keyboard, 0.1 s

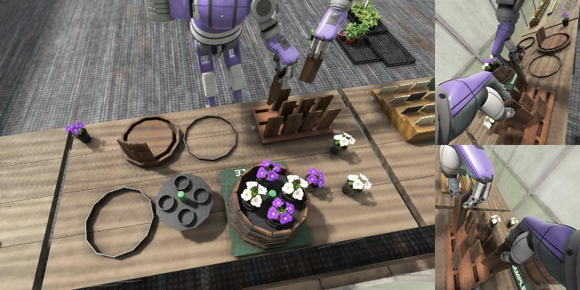R 206 531 598, 1 100 0, 78 0 -63, 7, tips 16 35 124, 21 58 125, 4 57 125, -12 55 122. L 334 518 689, 0 100 0, 50 0 87, 7, tips 15 -33 124, 22 -55 125, 4 -55 125, -13 -54 122. Base. Camera 838, -2 86 51, 100 3 0

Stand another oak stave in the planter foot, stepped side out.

R> x7 L> x7 B 1 -1 -0.2
